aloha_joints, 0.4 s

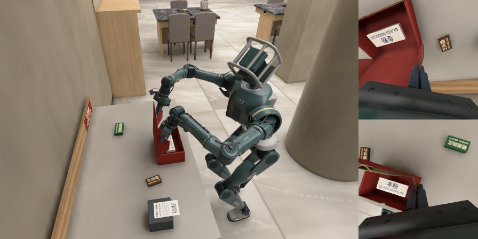R joints 98 35 -85 89 -96 80 26, 574 -128 981, 37 16 -92, 49 -87 4, 2. L joints 89 34 -71 89 77 -87 24, 578 132 986, 37 -17 -91, 48 88 3, 2. Torso joints 306. Base. Camera 658 1036 1810, -15 -78 -61, -98 19 -1
[1.551, 0.591, -1.239, 1.545, 1.339, -1.524, 0.413, 0.02, 1.708, 0.616, -1.480, 1.561, -1.671, 1.388, 0.446, 0.02, 0.306, 0.000, 0.000, 0.000]

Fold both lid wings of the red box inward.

[1.554, 0.581, -1.279, 1.685, 1.190, -1.546, 0.841, 0.00, 1.740, 0.601, -1.540, 1.693, -1.814, 1.394, 0.894, 0.00, 0.305, 0.000, 0.000, 0.000]
